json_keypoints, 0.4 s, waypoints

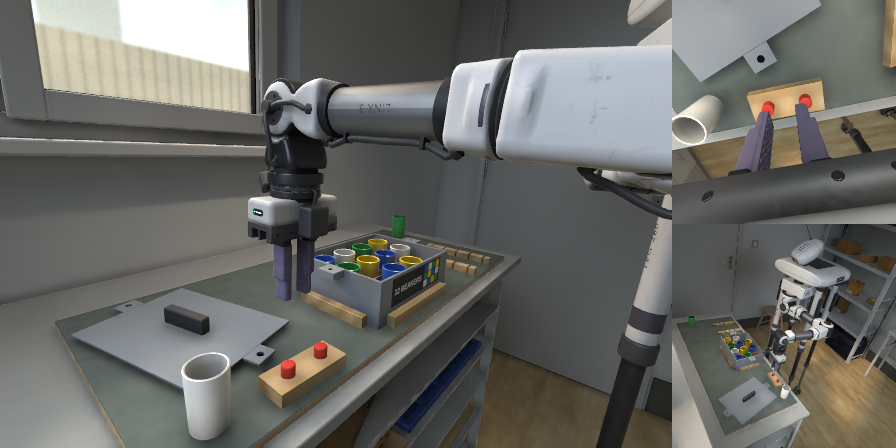R 641 267 133, 0 1 -100, -30 -96 -1, 24. Base. Camera 423 621 315, 40 -89 -22, -91 -42 4
{"arm": {"points": [641.8, 265.4, 252.8, 647.9, 288.0, 133.1, 635.0, 246.2, 132.5]}, "base": [0.0, 0.0, 0.000]}

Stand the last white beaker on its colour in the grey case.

{"arm": {"points": [667.4, 370.0, 231.6, 667.3, 396.7, 112.6, 666.0, 353.0, 110.8]}}
